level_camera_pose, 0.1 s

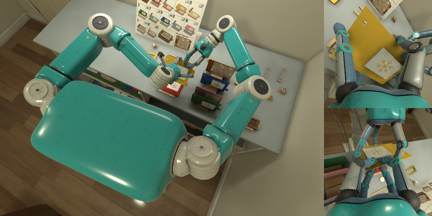R 84 638 453, -70 60 -38, -24 30 92, 14, tips 0 -13 123, 13 0 123, 0 14 123, -13 0 123. L 30 669 442, 33 71 62, 32 -70 64, 93, tips 0 55 123, 84 0 118, 0 -51 123, -82 0 119. Base. Camera 845, -6 94 34, 100 6 0
R521660363430560462476530592014t500500500i500500500m500500500r500500500 L508667360533571562532430564093t500500500i500500500m500500500r500500500 B500500500

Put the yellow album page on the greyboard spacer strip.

R521660363430561462476530592025t500493499i505500500m500504500r496500500 L508667360533571562532430564078t500493500i502500498m500506500r502500501
